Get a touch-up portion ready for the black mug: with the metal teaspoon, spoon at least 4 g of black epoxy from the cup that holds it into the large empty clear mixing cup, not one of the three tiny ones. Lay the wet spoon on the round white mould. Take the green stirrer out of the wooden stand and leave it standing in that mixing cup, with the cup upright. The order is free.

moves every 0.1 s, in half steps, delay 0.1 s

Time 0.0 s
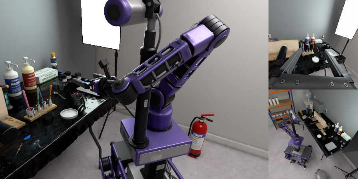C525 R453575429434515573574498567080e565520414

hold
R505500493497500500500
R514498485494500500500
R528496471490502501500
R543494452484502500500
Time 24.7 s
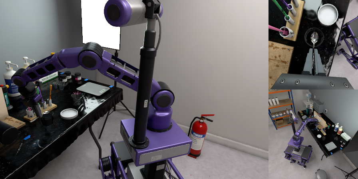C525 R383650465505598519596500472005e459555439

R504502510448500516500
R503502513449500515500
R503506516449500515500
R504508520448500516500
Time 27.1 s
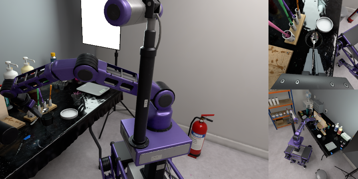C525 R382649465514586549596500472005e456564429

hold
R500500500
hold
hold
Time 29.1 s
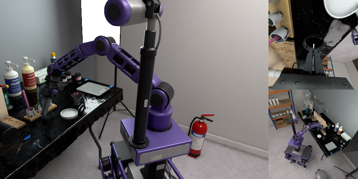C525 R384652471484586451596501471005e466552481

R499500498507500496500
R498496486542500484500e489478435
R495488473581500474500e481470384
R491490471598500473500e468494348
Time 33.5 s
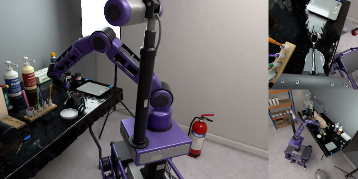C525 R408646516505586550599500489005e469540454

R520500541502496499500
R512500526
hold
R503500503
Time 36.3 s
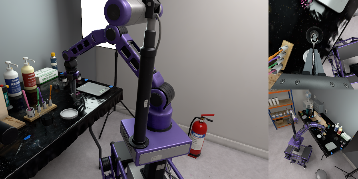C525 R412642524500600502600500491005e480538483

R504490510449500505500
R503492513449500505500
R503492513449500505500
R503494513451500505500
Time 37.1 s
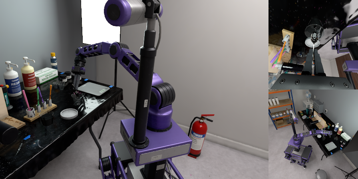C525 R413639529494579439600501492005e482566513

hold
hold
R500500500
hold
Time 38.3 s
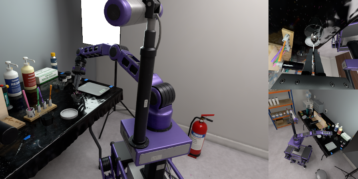C525 R413639529494578437600501492005e482569514

hold
hold
hold
hold
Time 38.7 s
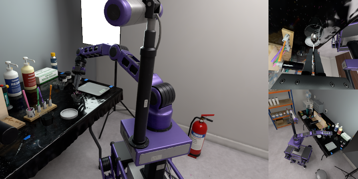C525 R413639529494578437600501492005e482569514

hold
hold
hold
hold
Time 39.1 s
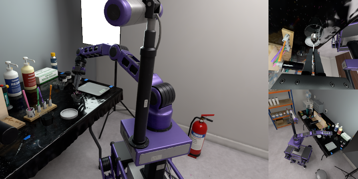C525 R413639529494578437600501492005e482569514

hold
hold
hold
hold
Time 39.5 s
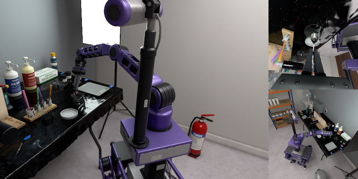C525 R413639529494578437600501492005e482569514

hold
hold
hold
hold
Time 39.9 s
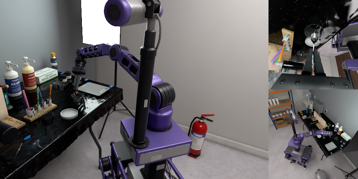C525 R413639529494578437600501492005e482569514

hold
hold
hold
R500500497510500499500
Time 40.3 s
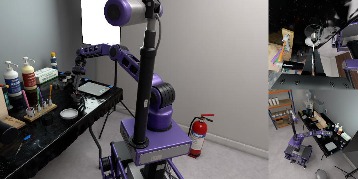C525 R413639529494578437600501492005e482569514

R499502493520500499500
R497500487534500497500
R497506484549500495500e499400429
R498506483560500496500
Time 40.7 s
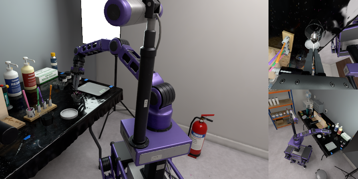C525 R412639527496588453600500491005e483560509

R498508486564500494500
R496504483559500494500
R490496474551502495500
R483478462537504497500
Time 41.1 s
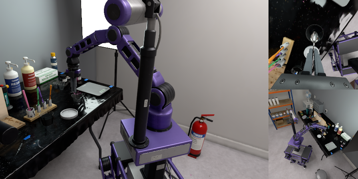C525 R412641523499600495600500491005e481541490

R474462446521504497500
R464460428511506498500
R456466413506510498500
R454478405503510497500
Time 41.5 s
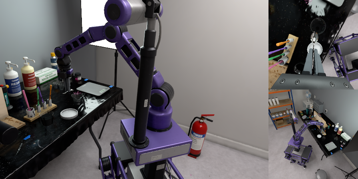C525 R405633510501599511599500487005e479534475

R453490403502510499500
R453496403503510500500
R453500406503508500500
R454508408503508500500
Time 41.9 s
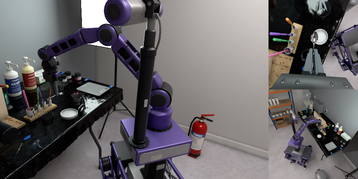C525 R395631489503599513598500480005e474536465

R455518412503510500500
R460530418502508499500
R465540430502506499500
R475536450501504502500
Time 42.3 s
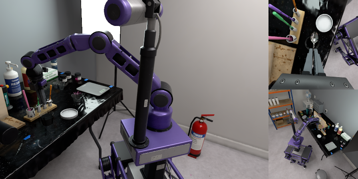C525 R386636471504599514596500474005e466543456

R484524469501504502500e485522476
R494510487
R498504494
hold
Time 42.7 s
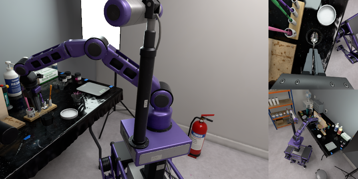C525 R383640465504599515596500471005e462548451

hold
hold
hold
hold
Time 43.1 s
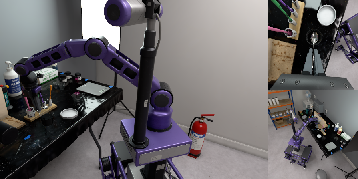C525 R383640465504599515596500471005e462548451

hold
hold
hold
R500504503491500502500
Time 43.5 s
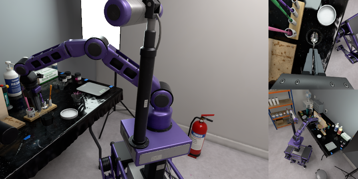C525 R383640465504599515596500472005e462548451

R500510503478500506500
R501518507467500510500
R502524509460500511500
R503524513455500513500
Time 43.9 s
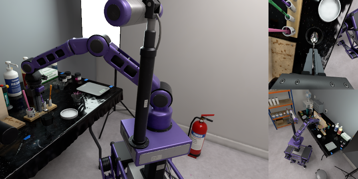C525 R383643466499600497596500471005e464547458

R505526514454500514500
R506528516454500514500
R504528517457500514500
R503522516464500513500
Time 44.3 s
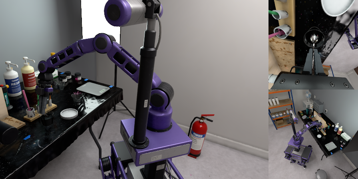C525 R384649469490593465596500471005e467549477

R503516513474500510500
R502510506486500505500
hold
R500500500
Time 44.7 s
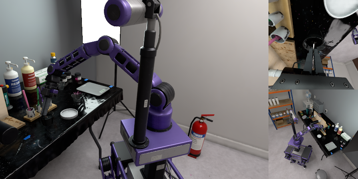C525 R384652471484585450596501471005e469555489

R500500497507500496500
R498496486542500484500e483472435
R495488473581500474500e468464382
R491490471600500471500e454486344
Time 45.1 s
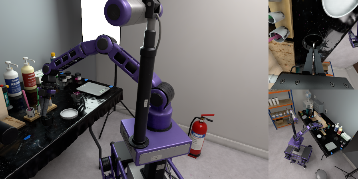C525 R384652469491594468596499472005e468553484

R490500479600500471500e444526329
R492502485592500475500e446556340
R496498493579500478500
R499492498553500485500
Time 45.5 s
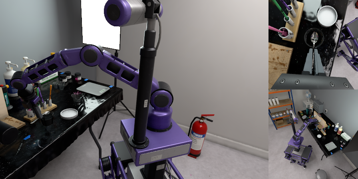C525 R383651465511593535596499472005e457556451

R500486500519500497500
R500482500497500503500
hold
R500498500497500500500
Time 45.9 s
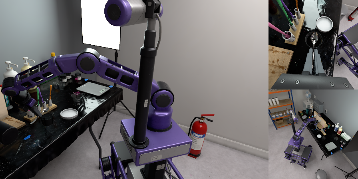C525 R382648465514587547596500472005e455561442

R500500500
hold
hold
hold
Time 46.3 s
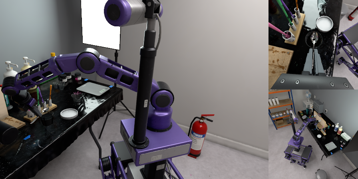C525 R382648465514588546596500471005e455561443

hold
hold
hold
R499500498490500504500
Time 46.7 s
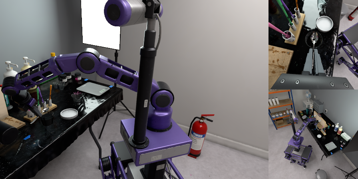C525 R382648465514588546596500472005e455561443

R499500498477500507500
R501502502460500511500
R503504503448500513500
R502502506445500516500
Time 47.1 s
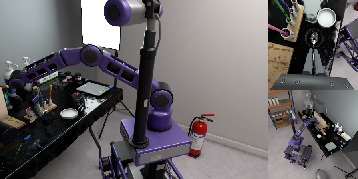C525 R382649465508596526596500472005e457556450

R501504507445500516500
R503506513447500515500
R504506517446500518500
R506508519445500516500
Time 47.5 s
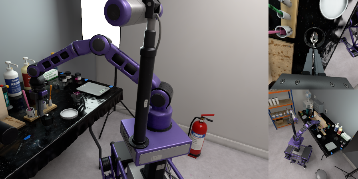C525 R383650467496599487596500472005e464550470

R506510522445500516500
R504512520454500514500
R505508514467502510500
R501504507483500504500
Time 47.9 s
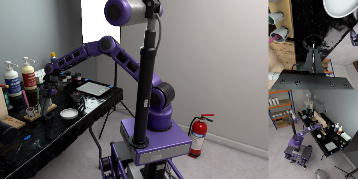C525 R384652471486587453596500471005e471556492

R501502504494500502500
hold
R502500499506500498500
R498494486538500486500e479466436
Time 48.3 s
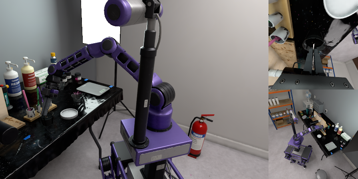C525 R385653471484585450596500471005e472558497

R493486474572500477500e464452386
R491484471591500474500e449466348
R493496480595500472500e439502330
R494502481595500472500
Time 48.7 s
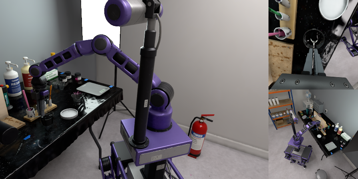C525 R383651467500600498596499471005e465552476

R495504488588500476500
R497500497569500482500
R499488498530500492500
R500480497498500501500
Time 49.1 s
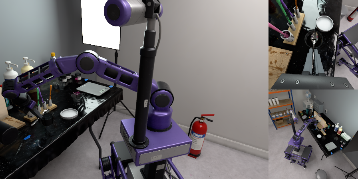C525 R383651465515585550596500471005e454563446

R501484502
hold
hold
R500500500
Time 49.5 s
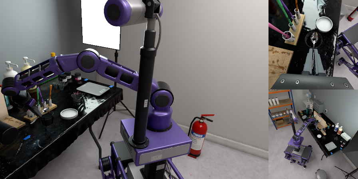C525 R383648465514587547596500471005e454562446

hold
hold
hold
R500500500498500501500
